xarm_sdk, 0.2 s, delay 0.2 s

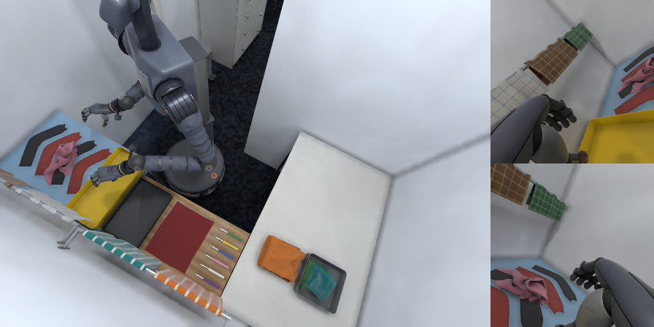R 414 -214 973, 59 -5 -81, 68 -51 53, 72, tips 15 3 124, 21 90 125, 4 90 125, -12 91 121, -28 92 108. L 488 143 1012, 49 -7 -87, -78 41 -47, 46, tips 15 -16 124, 21 -78 125, 4 -77 125, -13 -78 121, -28 -80 109. Base. Camera 234 726 2085, -31 -24 -92, -81 58 12
right.set_servo_cartesian([413.5, -214.1, 972.9, 146.7, -15.3, 63.0])
right.set_gripper_position(638)
right.move_thumb(15.2, 3.0, 124.1)
right.move_index(21.2, 90.1, 125.1)
right.move_middle(4.0, 90.0, 125.1)
right.move_ring(-12.4, 90.6, 121.3)
right.move_little(-28.0, 92.0, 108.2)
left.set_servo_cartesian([488.1, 143.0, 1011.9, -151.8, 8.5, -113.2])
left.set_gripper_position(409)
left.move_thumb(15.1, -16.4, 124.3)
left.move_index(21.0, -77.7, 125.2)
left.move_middle(3.8, -77.5, 124.9)
left.move_ring(-12.6, -77.8, 121.5)
left.move_little(-27.6, -80.0, 109.4)
base.move(0.0, 0.0, 0.0)

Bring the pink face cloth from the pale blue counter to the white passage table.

right.set_servo_cartesian([413.4, -214.7, 972.7, 146.7, -15.3, 63.0])
right.set_gripper_position(643)
right.move_thumb(15.3, 2.9, 124.1)
right.move_index(21.2, 90.0, 125.1)
right.move_middle(3.9, 90.2, 124.6)
right.move_ring(-12.5, 91.4, 121.6)
left.set_servo_cartesian([488.1, 142.7, 1011.9, -151.8, 8.5, -113.1])
left.set_gripper_position(408)
left.move_thumb(15.0, -16.5, 124.3)
left.move_index(21.0, -78.1, 125.2)
left.move_middle(3.7, -77.9, 124.8)
left.move_ring(-12.6, -77.7, 121.5)
left.move_little(-27.5, -79.9, 109.4)
base.move(0.0, 0.0, 8.1)
